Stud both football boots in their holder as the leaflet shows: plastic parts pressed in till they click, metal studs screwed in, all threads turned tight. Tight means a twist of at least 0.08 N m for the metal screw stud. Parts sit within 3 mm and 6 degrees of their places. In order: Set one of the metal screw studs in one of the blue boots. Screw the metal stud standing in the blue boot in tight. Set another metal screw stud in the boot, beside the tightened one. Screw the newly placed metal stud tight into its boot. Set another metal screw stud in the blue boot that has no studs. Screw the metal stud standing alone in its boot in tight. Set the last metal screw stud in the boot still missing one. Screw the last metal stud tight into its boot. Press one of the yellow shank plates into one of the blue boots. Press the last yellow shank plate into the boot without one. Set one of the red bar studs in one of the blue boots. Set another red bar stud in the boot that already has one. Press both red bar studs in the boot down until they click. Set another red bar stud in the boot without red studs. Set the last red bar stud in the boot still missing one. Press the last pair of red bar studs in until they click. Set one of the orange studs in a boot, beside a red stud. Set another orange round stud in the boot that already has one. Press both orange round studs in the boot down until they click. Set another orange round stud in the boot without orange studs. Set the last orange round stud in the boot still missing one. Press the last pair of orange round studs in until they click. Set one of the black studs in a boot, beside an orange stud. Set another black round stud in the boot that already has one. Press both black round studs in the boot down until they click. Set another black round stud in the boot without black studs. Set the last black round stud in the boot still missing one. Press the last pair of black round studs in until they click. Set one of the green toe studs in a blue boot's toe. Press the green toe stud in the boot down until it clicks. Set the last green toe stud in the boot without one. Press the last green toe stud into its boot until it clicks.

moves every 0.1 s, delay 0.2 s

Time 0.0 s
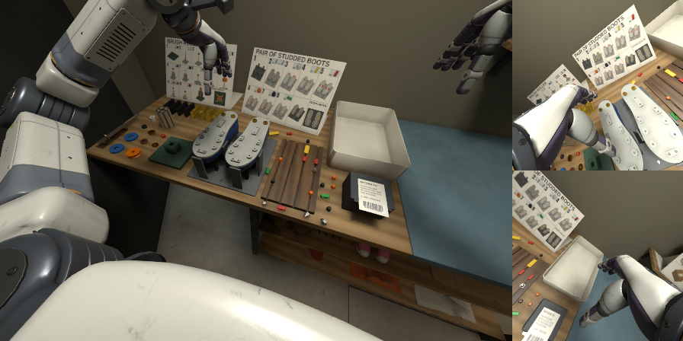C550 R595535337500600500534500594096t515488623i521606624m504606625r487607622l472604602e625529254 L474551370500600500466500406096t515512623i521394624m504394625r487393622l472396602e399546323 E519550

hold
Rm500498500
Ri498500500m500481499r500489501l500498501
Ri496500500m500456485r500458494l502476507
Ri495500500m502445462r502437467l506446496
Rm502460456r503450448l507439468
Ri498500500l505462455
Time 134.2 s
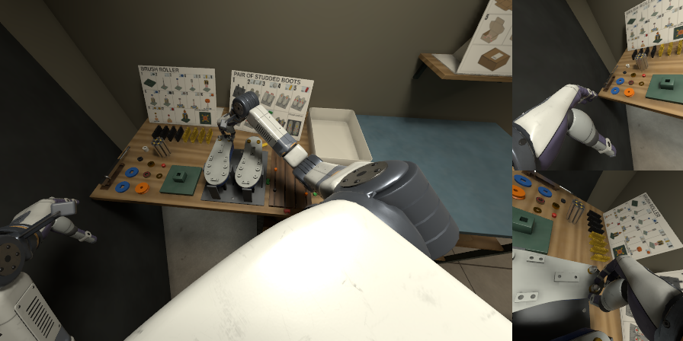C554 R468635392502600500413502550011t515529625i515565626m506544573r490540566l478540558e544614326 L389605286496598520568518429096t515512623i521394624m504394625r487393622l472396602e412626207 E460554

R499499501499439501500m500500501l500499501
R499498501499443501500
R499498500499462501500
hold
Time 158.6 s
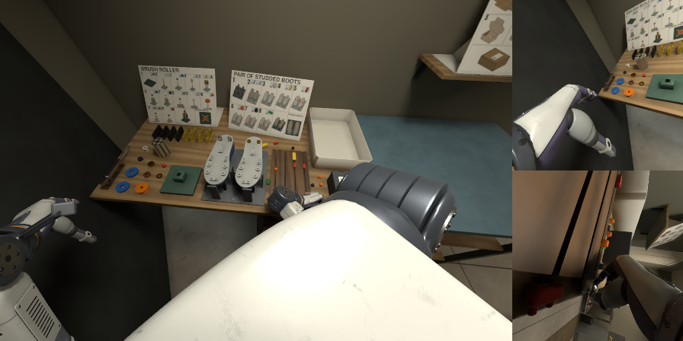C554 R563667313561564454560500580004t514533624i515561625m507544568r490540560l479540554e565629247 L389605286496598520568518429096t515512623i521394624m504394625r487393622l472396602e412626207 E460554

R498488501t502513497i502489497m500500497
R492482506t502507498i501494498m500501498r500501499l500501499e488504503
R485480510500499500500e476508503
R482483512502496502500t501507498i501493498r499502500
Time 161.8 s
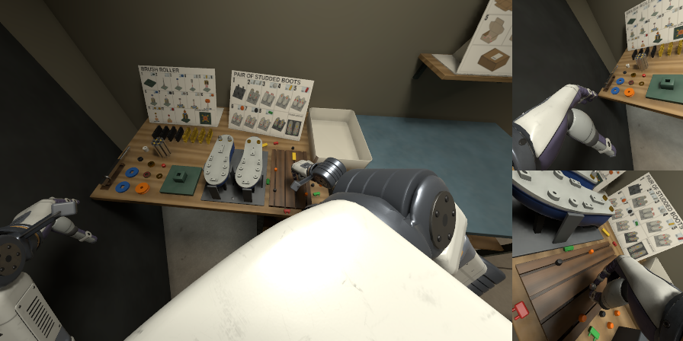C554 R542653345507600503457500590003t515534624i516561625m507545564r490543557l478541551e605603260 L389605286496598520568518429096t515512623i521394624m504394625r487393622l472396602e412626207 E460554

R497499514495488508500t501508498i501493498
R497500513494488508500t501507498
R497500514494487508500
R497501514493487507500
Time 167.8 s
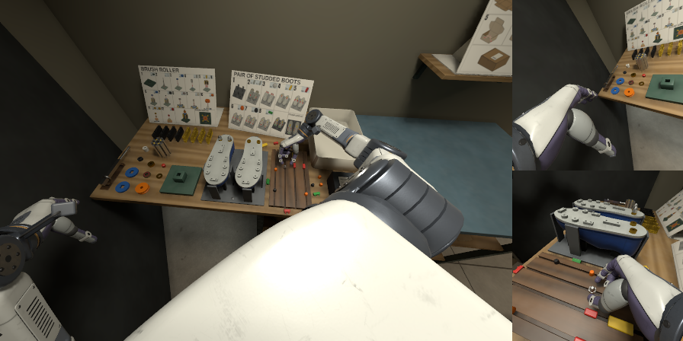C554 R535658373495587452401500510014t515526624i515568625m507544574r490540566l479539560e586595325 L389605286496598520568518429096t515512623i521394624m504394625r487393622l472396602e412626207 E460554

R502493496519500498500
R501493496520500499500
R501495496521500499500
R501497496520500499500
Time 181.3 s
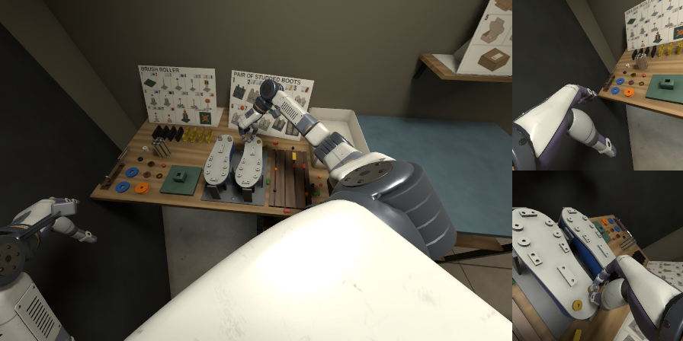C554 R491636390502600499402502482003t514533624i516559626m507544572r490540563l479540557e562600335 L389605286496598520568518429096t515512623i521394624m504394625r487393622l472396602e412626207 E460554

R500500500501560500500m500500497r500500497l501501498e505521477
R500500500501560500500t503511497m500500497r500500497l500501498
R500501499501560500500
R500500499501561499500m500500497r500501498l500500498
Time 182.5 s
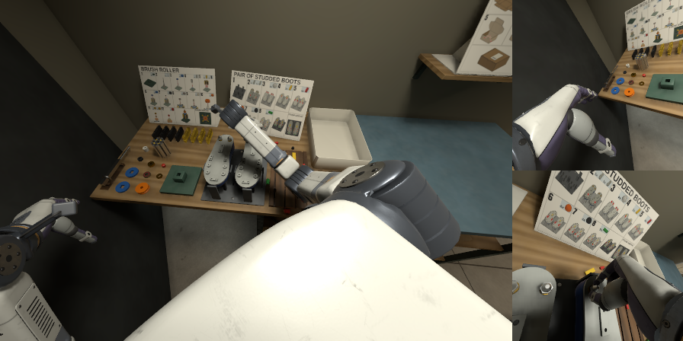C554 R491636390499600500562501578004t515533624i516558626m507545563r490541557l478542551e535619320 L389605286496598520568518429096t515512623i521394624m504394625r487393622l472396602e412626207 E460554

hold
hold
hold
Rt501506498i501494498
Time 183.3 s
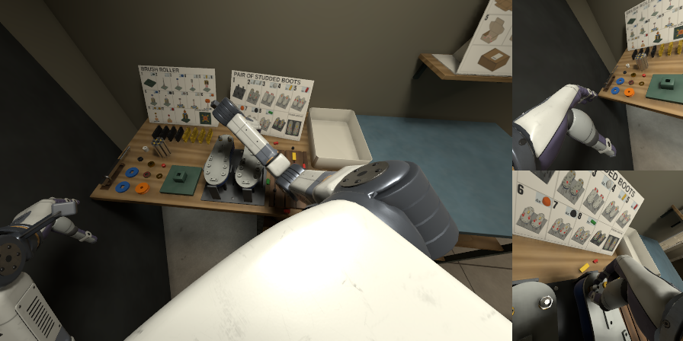C554 R491635390500600499573500568005t515532624i516559626m507545563r490542556l478542551e530618321 L389605286496598520568518429096t515512623i521394624m504394625r487393622l472396602e412626206 E460554

R500499500500456500500t500497500i499504500m500500501r500500501
R501500500500444500500t501500500m500500502r500498503l500498504
R502499500500441501500t500501500m500499507r500498506l500499503
R501500500500439501500m500499504l500498506e561489501
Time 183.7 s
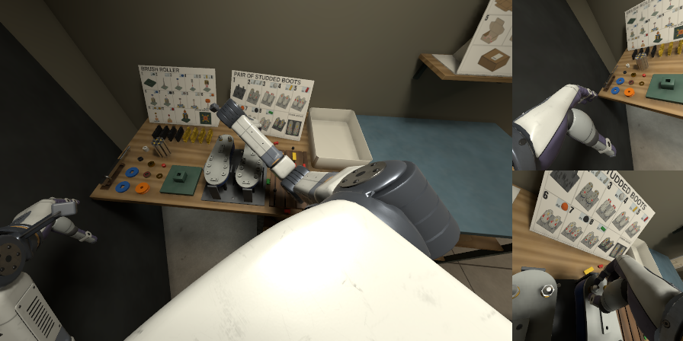C554 R491635390501600499551500586011t515528624i515563626m507545563r490542556l478542551e537620319 L389605286496598520568517429096t515512623i521394624m504394625r487393622l472396602e412626207 E460554

R500499500500438501500m499499507
R499499500500439501500m499500505r500500502l501499504
R500499500500440502500m500500505r500500502
R500500500499440502500r500500502
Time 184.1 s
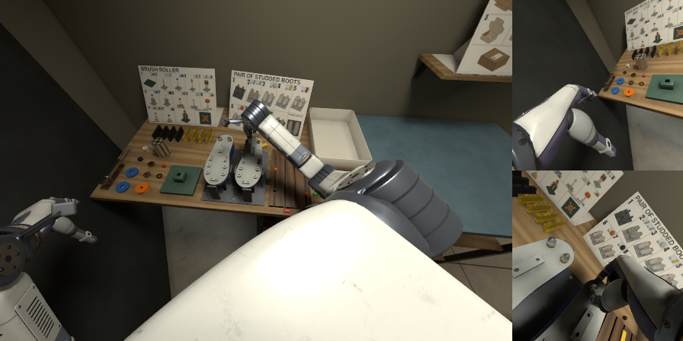C554 R491635390502600499464501593011t515529624i515565626m506543570r490540562l478539558e563614321 L389605286496598520568518429096t515512623i521394624m504394625r487393622l472396602e412626206 E460554

R501500500499439501500r500500502l500500501e511475520
R500499501499440501500r500500502
R499499501499440502500
R500499501499440502500
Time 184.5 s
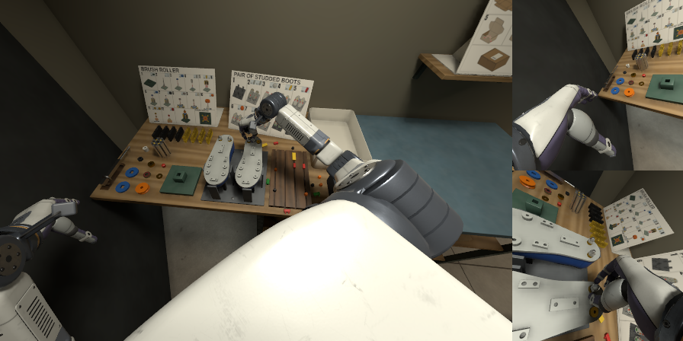C554 R491635390502600500412502547011t515529624i515565626m507543574r490540565l479539559e569606326 L389605286496598520568518429096t515512623i521394624m504394625r487393622l472396602e412626206 E460554

R500499501499439501500
R500499501499439501500
R499499500499443500500
R499498500499462500500
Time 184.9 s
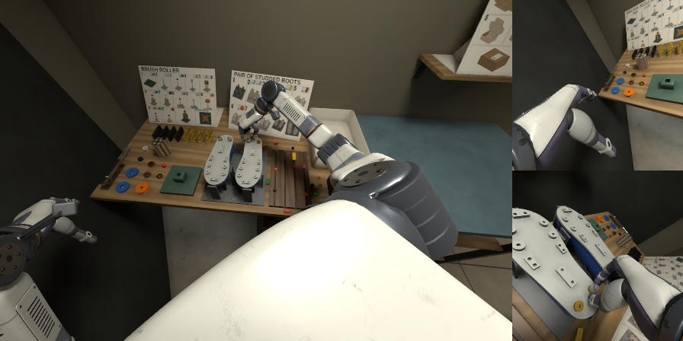C554 R491635390501600500409501459011t515529624i515565626m507543574r490540566l479539560e555596339 L389605286496598520568518429096t515512623i521394624m504394625r487393622l472396602e412626206 E460554

R500498499500483500500
hold
hold
hold
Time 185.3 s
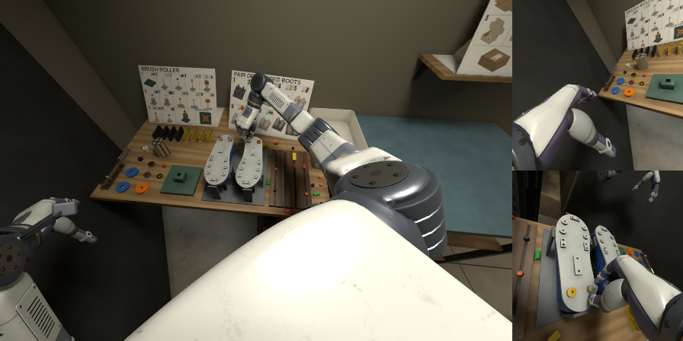C554 R491635390500600500435500424011t515529624i515565626m507543574r490540566l479539560e547592343 L389606286496598520568518429096t515512623i521394624m504394625r487393622l472396602e412626206 E460554

R499501501t500505500i501494500
R499501501
R500502501i501493500
R501501500500503500500t500504500i500498499
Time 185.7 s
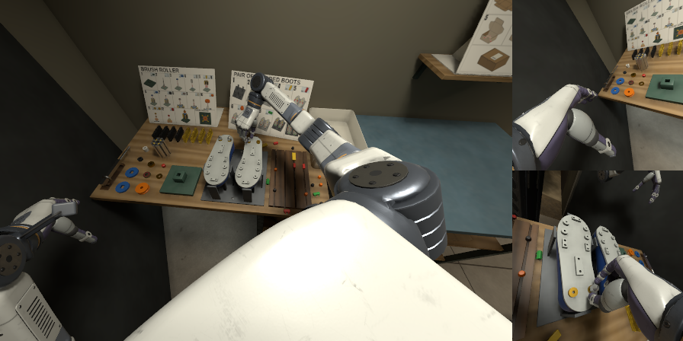C554 R491635390500600500434500424009t515530624i515564626m507543574r490540566l479539560e547592343 L389605286496598520568518429096t515512623i521394624m504394625r487393622l472396602e412626206 E460554

R501501500500522500500t500503499i500494498
R501502501500544499500t501507498i501490497m500500498r500501498l500500498
R501501501500557500500t502511496i502487496m500500497r500500497l501500497
R501500500500560500500m500500497r500500497
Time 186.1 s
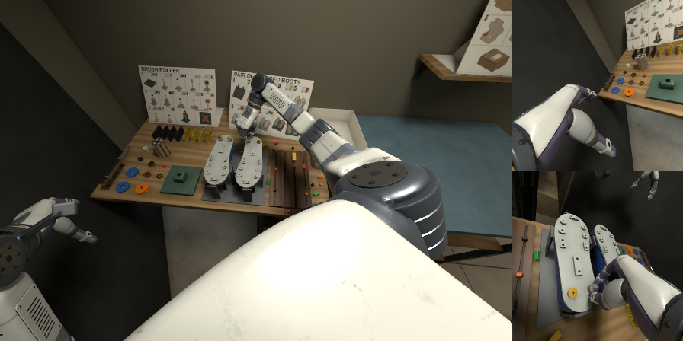C554 R491635390500600500428500431004t515533625i516560626m507544574r490540566l479539560e549593342 L389605286496598520568518429096t515512623i521394624m504394625r487393622l472396602e412626206 E460554

R501501500500560500500m500500497r500500497l501501497e541520470
R500501500501560500500m500500497r500500497
R500500500501560501500m500500497r500500497l500500498e521518474
R500500499501560501500m500500497r500500497l500500498
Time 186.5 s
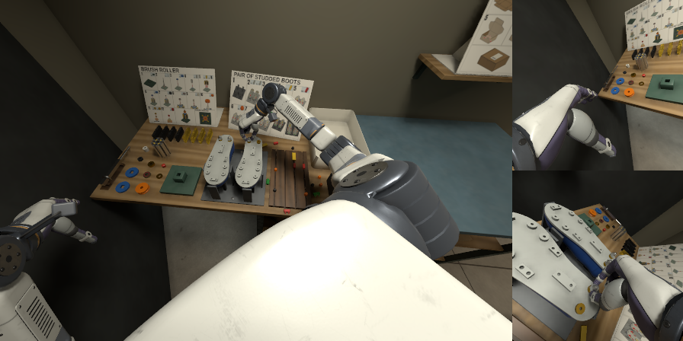C554 R491635390501600499400501502003t515533624i516559626m507544570r490540562l479539556e566601332 L389605286496598520568518429096t515512623i521394624m504394625r487393622l472396602e412626206 E460554

R500500499501561501500e490525480
R499501499501561500500i502489496m500500497r500501497l500501498
R499501499500561500500
R499500500500561499500m500500497l500501498
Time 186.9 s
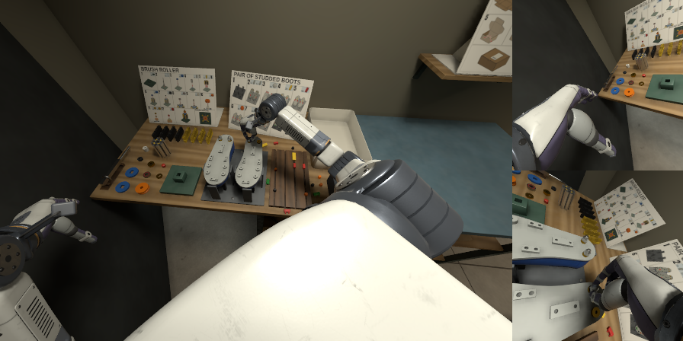C554 R491635390500600499432501573003t514533624i516559626m507544567r490540559l479540554e570609323 L389605286496598520568518429096t515512623i521394624m504394625r487393622l472396602e412626207 E460554

R500500500500561499500
R499500500500562499500m500501498r499501499l500501499
R499500499500561499500
R499500499500557498500
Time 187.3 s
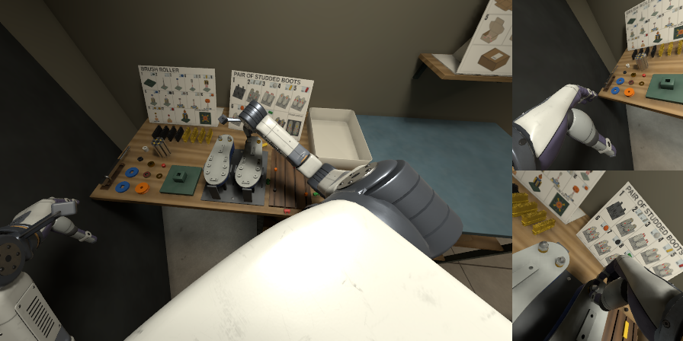C554 R491635390499600499507501600003t514533624i516558625m507544564r490541557l478541551e553618320 L389605286496598520568518429096t515512623i521394624m504394625r487393622l472396602e412626207 E460554

R499500499500538498500t503511497i501490497r500502499
R499500499500518498500
hold
hold
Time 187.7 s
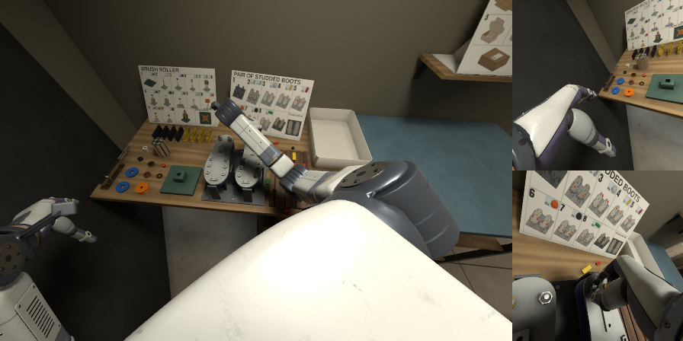C554 R492635390499600500570500571004t514533624i516558625m507545563r490542556l478542551e532619320 L389605286496598520568518429096t515512623i521394624m504394625r487393622l472396602e412626207 E460554

hold
R499499500t501506498i501495498
Rt499500500i500499500
R500498500t500498500i500502500
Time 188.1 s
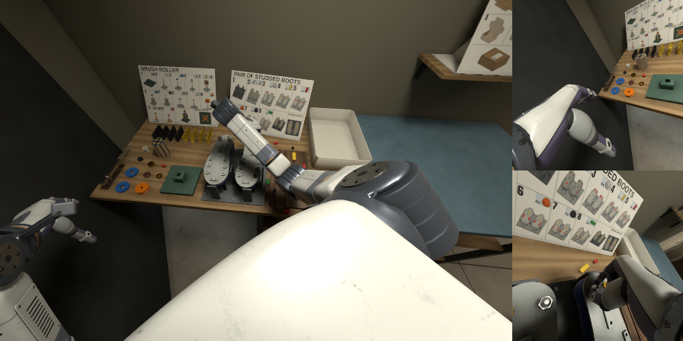C554 R491635390500600500573500568004t515533624i516559625m507545563r490543556l478542551e530618321 L389605286496598520568518429096t515512623i521394624m504394625r487393622l472396602e412626207 E460554

R500498500500496501500t500496500i499504500
R500499500500477501500
R500500500500457500500
R501500500500444500500i500503500m500499505r500498504l500498504
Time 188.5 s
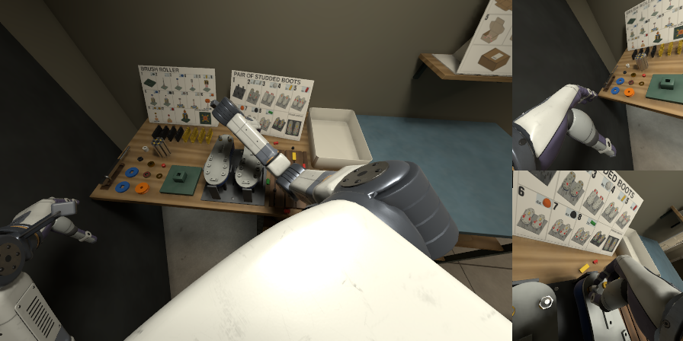C554 R491635390500600500572500569008t515531624i515561626m507545563r490543556l478542551e530618321 L389605286496598520568518429096t515512623i521394624m504394625r487393622l472396602e412626207 E460554

R501500500500440500500i500502500m500499504l500499503
R501500500500439501500m499499508r500498507l501498506
R500500500500440501500m499500505r500500504
R499499500500440501500r500500504l500500503
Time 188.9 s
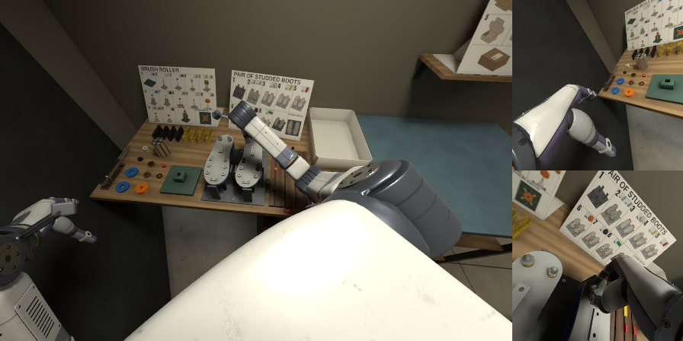C554 R491635390501600500515500599011t515529624i515565626m507544566r490542559l478540554e548619319 L389605286496598520568518429096t515512623i521394624m504394625r487393622l472396602e412626207 E460554

R499499500500440501500m500500502r500500502l500500502
R500499500500440501500m500500502r500500502
R501500500499440501500m500500502e512475519
R501500501499440501500m500500502r500499501l501500501
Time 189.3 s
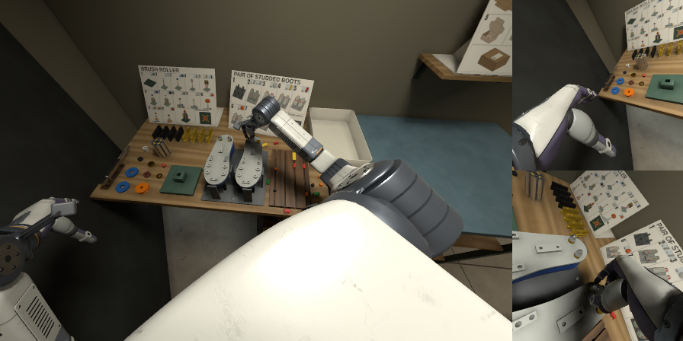C554 R491635390501600500438501579011t515528624i515566626m506544571r490541564l478539558e567611322 L389605286496598520568518429096t515512623i521394624m504394625r487393622l472396602e412626207 E460554

R499499501499440502500m500500502r500499501
R499499501499440502500
R499499500499440501500
R500500500500440501500
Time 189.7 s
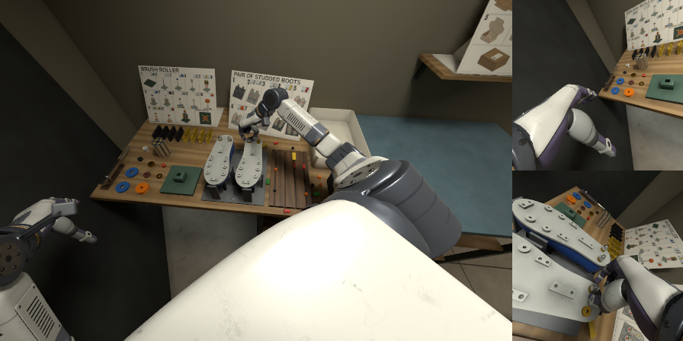C554 R491635390501600500401501511011t515528624i515565626m506543573r490540565l479539559e567602331 L389605286496598520568518429096t515512623i521394624m504394625r487393622l472396602e412626207 E460554

R500499500500443501500
R500499500499462500500
R500498500499483499500
hold
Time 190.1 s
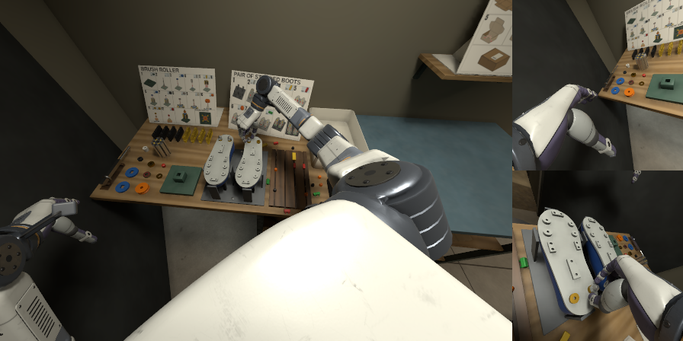C554 R491635390499600501423500437011t515528624i515565626m506543574r490540566l479539559e552594341 L389605286496598520568518429096t515512623i521394624m504394625r487393622l472396602e412626206 E460554

hold
R500500500
R499501500t500504501i500494500
R499502500
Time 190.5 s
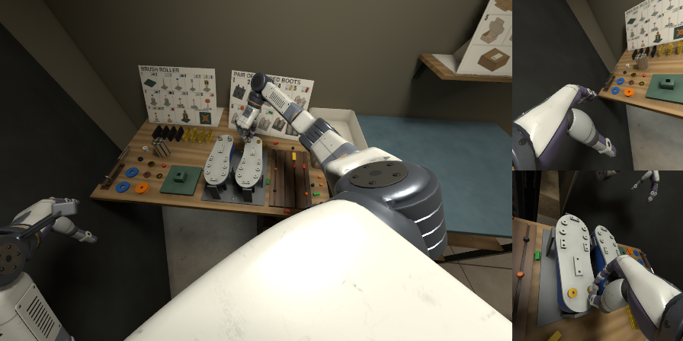C554 R491635390500600500433500426011t515528624i515565626m506543574r490540566l479539559e547592343 L389605286496598520568518429096t515512623i521394624m504394625r487393622l472396602e412626207 E460554

R500502500t500504500i500493500
R500502500t500506500i501493500
R500502500500512500500t501503499i501496499
R500502500500533500500t501507498i501493497m500500499r500500499l500500499
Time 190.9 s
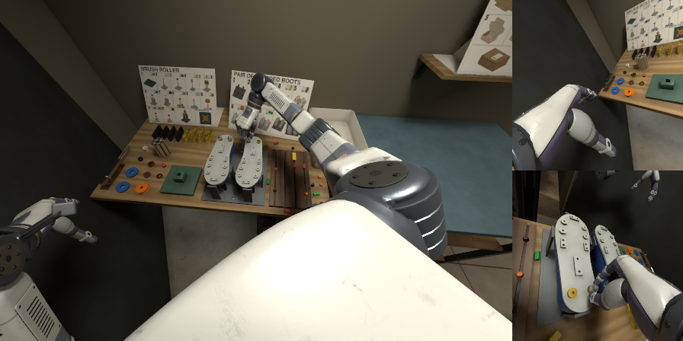C554 R491635390500600500433500426005t515532625i515560626m506543574r490540566l479539559e547592343 L389605286496598520568518429096t515512623i521394624m504394625r487393622l472396602e412626206 E460554

R502502500500551500500t502512496i502489495m500500497r500500497l500500497
R502501500500559500500t502513496i502489496
R502500500500561500500m500500497r500500497l501500497
R500501500500561500500t503511497m500500497r500500497l501501498e536518471
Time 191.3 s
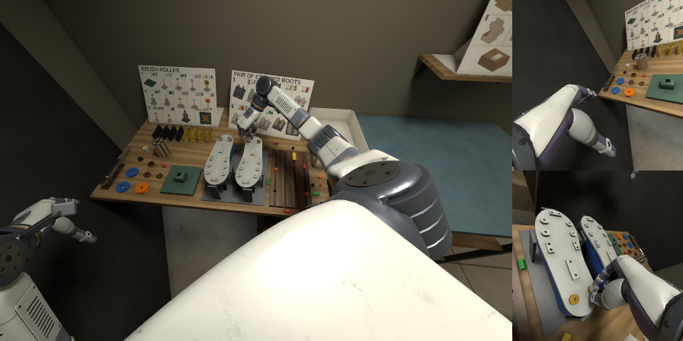C554 R491635390501600500411500454003t514533624i516559625m506544573r490540564l479539558e556597339 L389605286496598520568518429096t515512623i521394624m504394625r487393622l472396602e412626206 E460554

R500501499501560501500i501488496m500500497l501501498
R499501499501561501500m500500497r500500497l500500498e513520475
R500500499501560500500
R499500499500560500500m500500497r500501497l500500498
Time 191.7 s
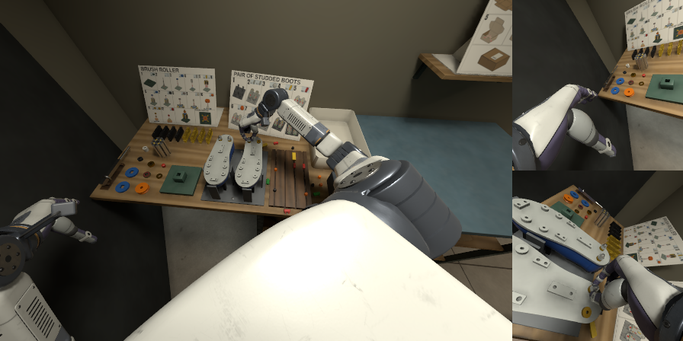C554 R491635390501600499406501533003t514533624i516559626m506544569r490540561l479540555e570604328 L389605286496598520568518429096t515512623i521394624m504394625r487393622l472396602e412626207 E460554

R499501499501560500500e467528485
R499501499501561500500t504511497m500500497l500501498
R500500499501561500500
R500500499500561499500m500501498r499501499l500501499
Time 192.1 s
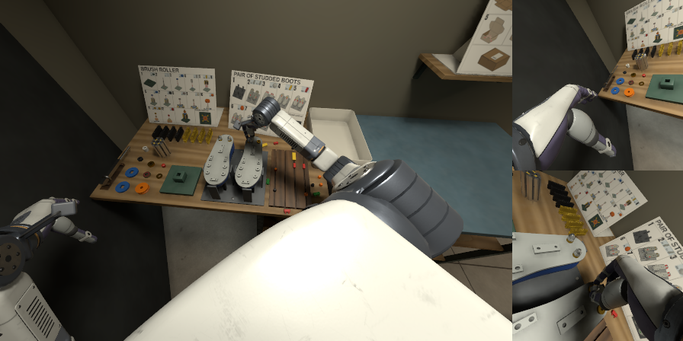C554 R491636390500600499458501591003t514533624i516559625m506544566r490541558l479540553e565612321 L389605286496598520568518429096t515512623i521394624m504394625r487393622l472396602e412626206 E460554

R499500499500561499500
R499500499500561499500
R499500499500549499500m500500499r500501499l500501499
R499500499500527499500
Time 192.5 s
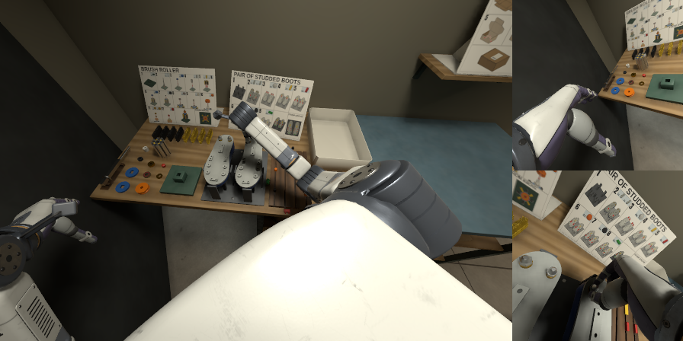C554 R491636390499600500537501593004t515533624i516559625m507545564r490542557l478541551e544619320 L389605286496598520568518429096t515512623i521394624m504394625r487393622l472396602e412626206 E460554

hold
R501500499500502499500
hold
hold
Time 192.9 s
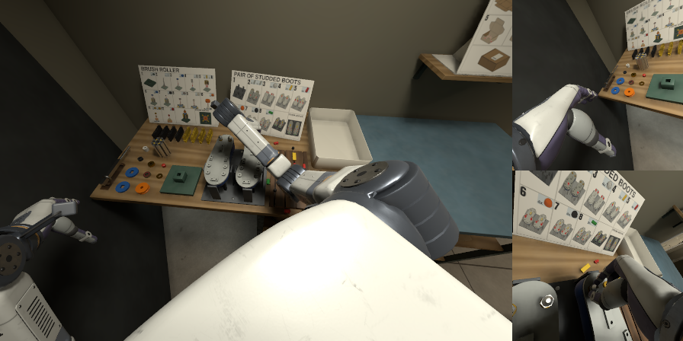C554 R491636390499600500573500569004t516533624i516559625m507545563r490542556l478542551e531619320 L389605286496598520568518429096t515512623i521394624m504394625r487393622l472396602e412626206 E460554

R499500500t500509497i501491497
R499499500t500503499i500497499
R500499500t500499500i500501500
R500498500500496500500t501497500i500503500
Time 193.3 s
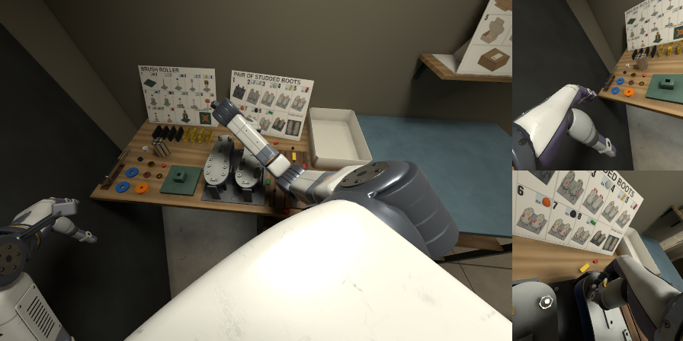C554 R491635390500600500573500568004t516533624i516559626m507545563r490542556l478542551e530618320 L389605286496598520568518429096t515512623i521394624m504394625r487393622l472396602e412626206 E460554

R500499500500477500500t501495500i500504500
R500499501500456500500t500496500
R501500500500443500500t500498500i500503500m500500501r500500501l500500501
R501500500500440501500t499500500i499502500m500499505r500500503l500498504
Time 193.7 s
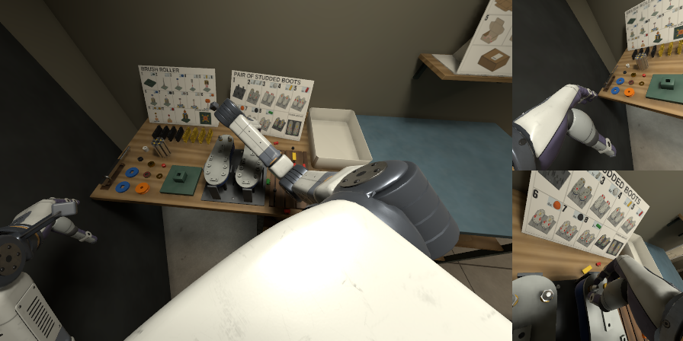C554 R491635390500600500552500586011t516528624i516563626m507545563r490542556l478542551e538619320 L389605286496598520568518429096t515512623i521394624m504394625r487393622l472396602e412626206 E460554

R501500500500439501500m500499504r500499504l501497504
R500500500500439501500m500499507r500498507l501499503
R499499500500439501500r500500504l501498503
R499499500499439501500m500501504r500500504l501499503
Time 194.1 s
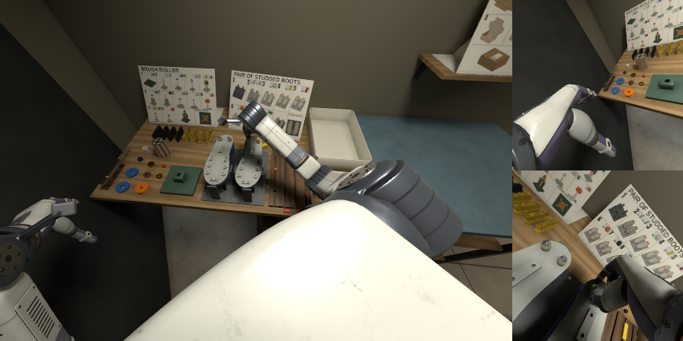C554 R491635390501600500484501599011t515528624i515565626m507544567r490542559l478540554e554618319 L389605286496598520568518429096t515512623i521394624m504394625r487393622l472396602e412626206 E460554

R501499501499439501500m500500502r500500502
R501499501500440502500m500500502r500500502l500500502e511475520
R500499501500440502500m499500502r500500502
R499500501499439502500m499500502r500499501
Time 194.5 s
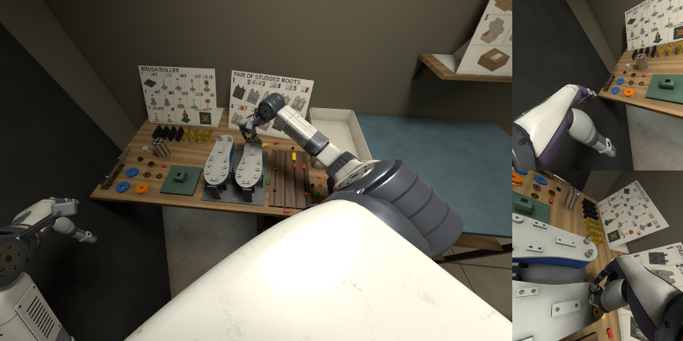C554 R491635390502600499417502556011t515528624i515566626m507543572r490541564l479538557e569608324 L389605286496598520568518429096t515512623i521394624m504394625r487393622l472396602e412626206 E460554

R500499501499439501500r500499501l500501501
R499499501499440501500m500500501
R499499500500440501500
R499499500500443501500
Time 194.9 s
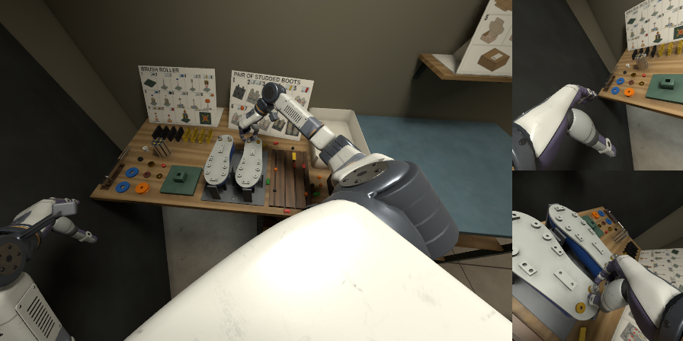C554 R491635390501600500402501478011t515528624i515566626m506543574r490540566l478539559e564600334 L389605286496598520568518429096t515512623i521394624m504394625r487393622l472396602e412626206 E460554

R500499500499462500500
R500499500499484500500
hold
hold
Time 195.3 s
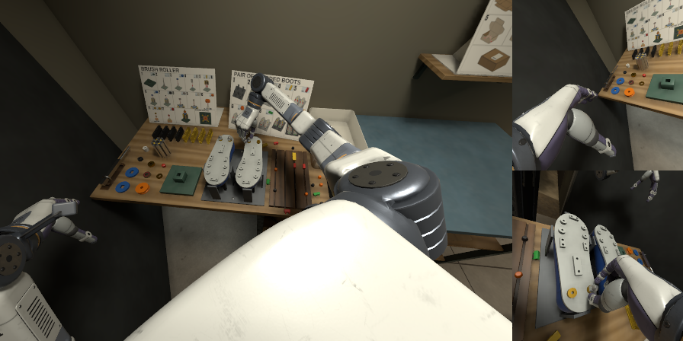C554 R491635390500600500434500425011t515528624i515566626m506543574r490540566l478539559e548592343 L389605286496598520568518429096t515512623i521394624m504394625r487393622l472396602e412626206 E460554

R501500500500500499500
hold
hold
Rt500505500i501494500
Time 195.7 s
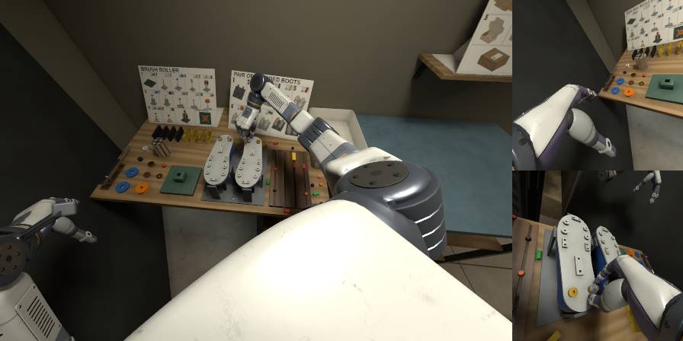C554 R491635390500600500435500424011t515528624i515566626m506543574r490540566l478539559e546592344 L389605286496598520568518429096t515512623i521394624m504394625r487393622l472396602e412626206 E460554

R500501500
Rt500505500i501493500
R499502500500504500500t500505500i501494500
R499502500500522500500t500503499i501495499
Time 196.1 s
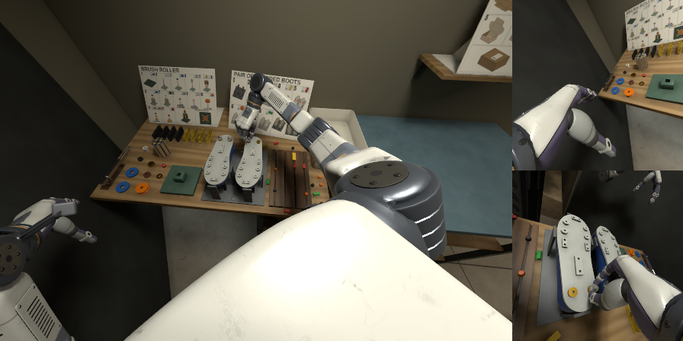C554 R491635390500600500435500424005t515532625i516561626m506543574r490540566l478539559e546592344 L389605286496598520568518429096t515512623i521394624m504394625r487393622l472396602e412626206 E460554

R500502500500543500500t500508498i501492497m500500498r500500498l501500499
R502501500500557500500t501512495i501489495m500500497r500500497l501500497
R502501500500560500500t502512496m500500497
R501500500501561500500m500500497r500500497l501500497e542520470
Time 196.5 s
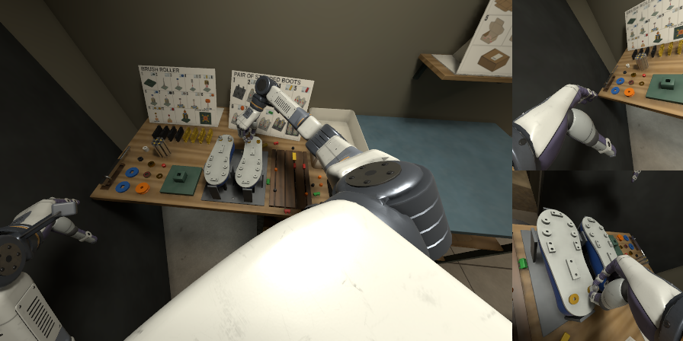C554 R491636390501600500412500452004t514532625i516559626m506543573r490540565l479539559e553595341 L389605286496598520568518429096t515512623i521394624m504394625r487393622l472396602e412626206 E461554

R500500500501561500500m500500497r500500497
R500500500501561501500m500500497l500500498
R500500500501561501500t503511497m500500497r500500497l500500498e507520477
R500500500501561501500
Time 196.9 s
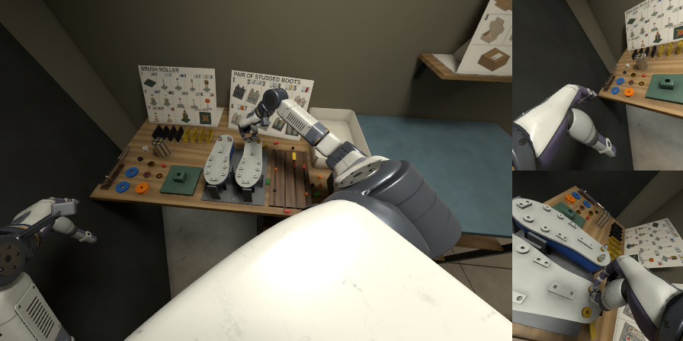C554 R491635390501600499405501531003t514533624i516559625m506544569r490540561l479539555e569603330 L389605286496598520568518429096t515512623i521394624m504394625r487393622l472396602e412626207 E460554

R500500500500561500500m500500497r500501497l500501498
R500500500500561500500
R499500499501561499500m500500497l500501498
R499500499501562499500r499501499
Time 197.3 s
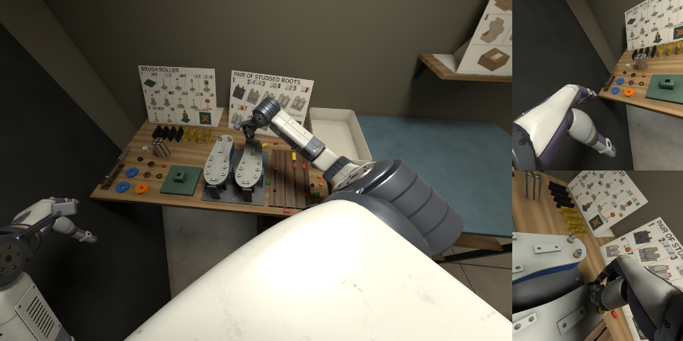C554 R491636390500600499457501590003t514533624i516559625m506544566r490540558l479540553e567611322 L389605286496598520568518429096t515512623i521394624m504394625r487393622l472396602e412626207 E460554

R500500499500562499500
R500500499500561499500t504511497m500501498r500501499l500501499
R499500499500558499500
R499500499500538498500
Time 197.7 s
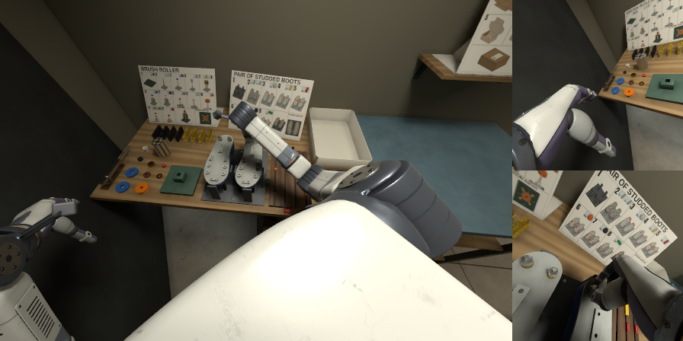C554 R491636390499600499536501593003t515533624i516559625m506544564r490541557l478541551e547619320 L389605286496598520568518429096t515512623i521394624m504394625r487393622l472396602e412626207 E460554

R499500499500517499500t502511497r499502499
R501500499500504499500
hold
hold
